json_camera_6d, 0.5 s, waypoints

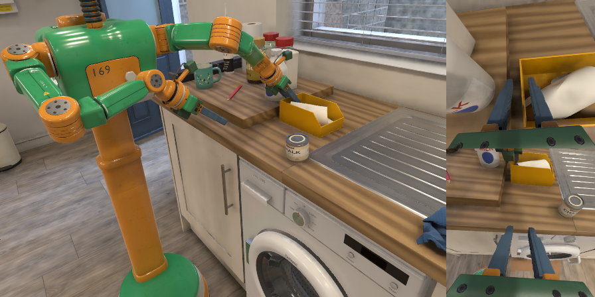R -12 -84 849, 68 31 66, 55 39 -74, 28. L 247 -172 1066, 61 40 68, 56 39 -73, 28. Camera 457, -7 -86 -50
{"right": {"position": [-0.012, -0.084, 0.849], "rotation": [0.488, -0.868, -0.094, 0.545, 0.387, -0.743], "gripper": 0.028}, "left": {"position": [0.247, -0.172, 1.066], "rotation": [0.557, -0.831, -0.009, 0.565, 0.386, -0.729], "gripper": 0.028}}

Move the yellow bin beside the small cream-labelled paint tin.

{"right": {"position": [-0.013, -0.084, 0.849], "rotation": [0.488, -0.868, -0.095, 0.545, 0.388, -0.743], "gripper": 0.028}, "left": {"position": [0.247, -0.169, 1.068], "rotation": [0.554, -0.832, -0.015, 0.565, 0.389, -0.728], "gripper": 0.000}}
